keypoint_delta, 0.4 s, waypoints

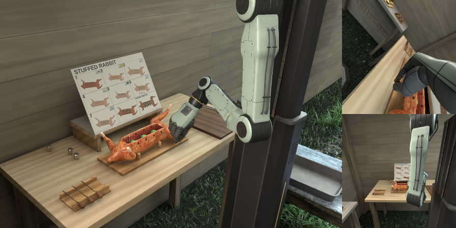R 64 747 1289, -21 96 18, -67 0 -74, 1, tips 20 42 148, 22 69 149, 8 54 76, -14 52 67. Base. Camera 839, 2 44 90, 100 -4 0

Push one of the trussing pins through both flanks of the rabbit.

R470501528496499496502499503t502511497i501490497m500500500r500500500 B500500500
